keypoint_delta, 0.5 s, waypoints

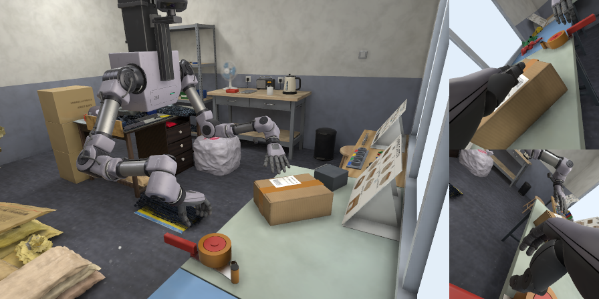R -126 547 799, 13 99 7, 55 -13 83, 46, tips 15 17 125, 23 78 125, 5 77 125, -13 77 122, -34 78 109. L 204 548 1140, 1 96 -28, 0 28 96, 29, tips 55 -104 75, 30 -143 97, 5 -152 103, -20 -145 98, -45 -123 84. Base. Camera 646, -1 35 94, 100 3 0

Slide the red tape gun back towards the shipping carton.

R460486470477493484465510483t500500500i500500500m500499500r500499500l500500500 L481434583500502505500500496t500500500i500501501m500500499r500500499l500500500 B500500500
